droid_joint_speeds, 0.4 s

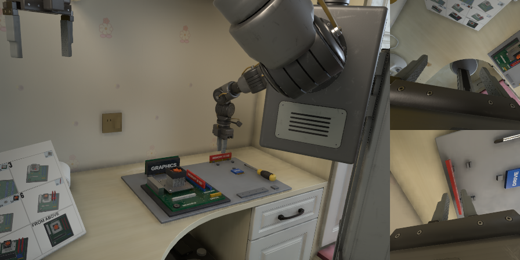R joints 64 49 -97 28 -61 15 17, 483 -660 830, 0 0 -100, -84 55 0, 26. L joints 138 25 -133 84 -78 44 137, 556 310 1306, 0 0 -100, 0 -100 0, 110. Torso joints 851. Base. Camera 9 787 1351, 38 -88 -27, -91 -41 7

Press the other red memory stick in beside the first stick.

[-0.07, -0.20, -0.33, -0.34, 0.18, 0.37, 0.10, 0.77, 0.01, 0.00, 0.00, 0.01, 0.00, 0.00, 0.00, 0.00, -0.001, 0.000, 0.000, 0.000]
